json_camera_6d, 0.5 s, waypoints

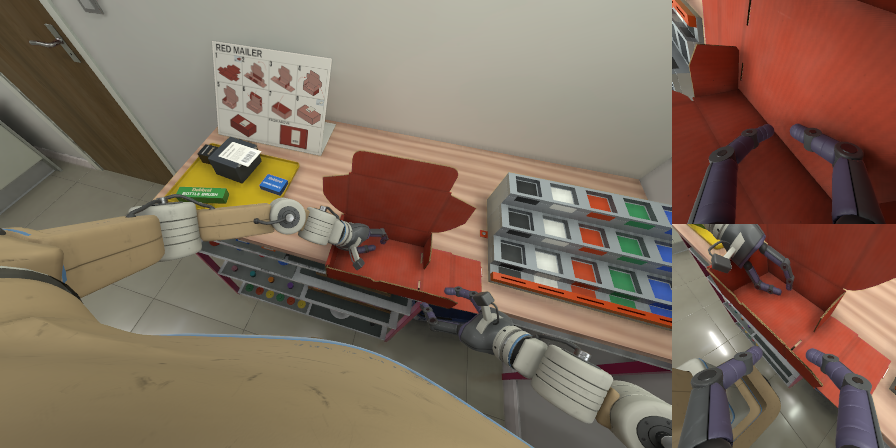R 221 164 551, -36 -18 91, 87 -41 27, 50, tips 0 -33 146, 0 34 147. L 112 58 711, 65 23 73, -70 54 46, 18, tips 0 15 143, 0 -19 146. Base. Head 17 57. Camera 1532, 0 -54 -84
{"right": {"position": [0.221, 0.164, 0.551], "rotation": [-0.327, -0.893, -0.309, 0.872, -0.411, 0.266], "gripper": 0.050, "thumb": [0.000, -0.033, 0.146], "index": [0.000, 0.034, 0.147]}, "left": {"position": [0.112, 0.058, 0.711], "rotation": [0.290, 0.809, -0.511, -0.704, 0.542, 0.458], "gripper": 0.018, "thumb": [0.000, 0.015, 0.143], "index": [0.000, -0.019, 0.146]}, "base": [0.000, 0.000, 0.000], "head": [0.299, 0.999]}

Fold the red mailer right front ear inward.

{"right": {"position": [0.224, 0.176, 0.593], "rotation": [-0.331, -0.895, -0.300, 0.871, -0.412, 0.267], "gripper": 0.051, "thumb": [0.000, -0.033, 0.146], "index": [0.000, 0.034, 0.147]}, "left": {"position": [0.109, 0.069, 0.724], "rotation": [0.289, 0.808, -0.513, -0.715, 0.538, 0.446], "gripper": 0.059, "thumb": [0.000, 0.057, 0.148], "index": [0.000, -0.018, 0.146]}, "base": [0.000, 0.000, -0.001], "head": [0.298, 0.999]}
